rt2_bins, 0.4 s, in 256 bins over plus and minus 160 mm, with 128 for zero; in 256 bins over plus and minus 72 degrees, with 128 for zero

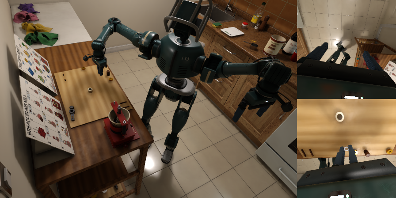R 260 -448 135, -1 0 -100, -41 -91 0, 14. L 438 432 433, 0 1 -100, 72 -69 0, 110. Base. Camera 1095 266 989, -66 -27 -71, -47 88 10

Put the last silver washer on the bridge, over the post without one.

0 192 180 154 128 128 123 255 128 128 128 128 128 128 0 128 128 128
